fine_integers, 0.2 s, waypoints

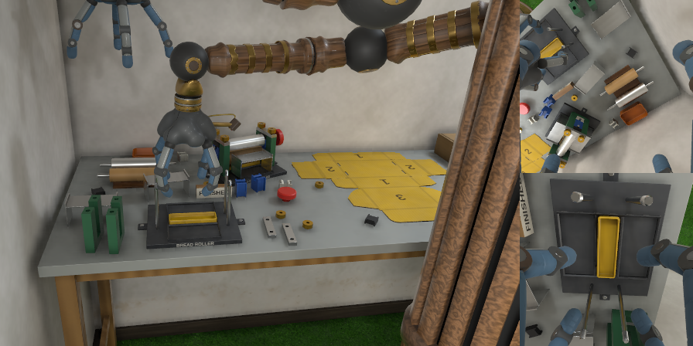R 462 440 123, 1 3 -100, -61 79 2, 102, tips 0 -61 179, 61 0 178, 0 61 179, -60 0 179. L 629 551 397, 0 0 -100, 0 100 0, 195, tips 0 110 179, 110 0 179, 0 -110 179, -110 0 179. Base. Camera -489 649 594, 84 -35 -41, -36 -93 6
46174,43957,12320,-10132,29489,402,10209,0,-6118,17876,6085,36,17848,45,6051,17853,-6046,-45,17877,62914,55059,39677,-55,-31415,20,19540,0,10974,17884,10984,-1,17878,0,-10983,17879,-10982,-1,17879,0,0,0

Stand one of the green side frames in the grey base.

45570,46453,17119,-11499,28514,1206,10302,0,-6163,17876,6142,35,17843,45,6108,17846,-6104,-45,17871,62904,55087,39714,-82,-31428,-3,19540,0,10977,17882,10985,0,17878,0,-10986,17877,-10984,-1,17878,5,-4,-1
